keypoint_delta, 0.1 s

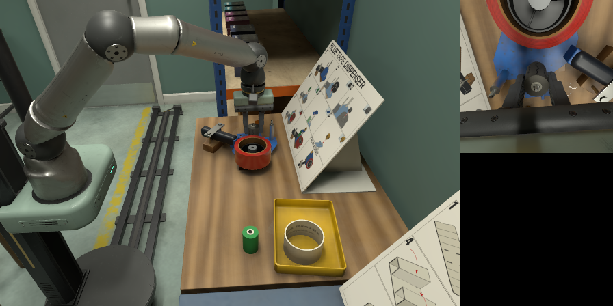R 48 525 841, 0 100 0, -100 0 -4, 33. Base. Camera 589, -3 59 81, 100 5 0

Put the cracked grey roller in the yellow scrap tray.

R500471500490500500510500500 B500500500
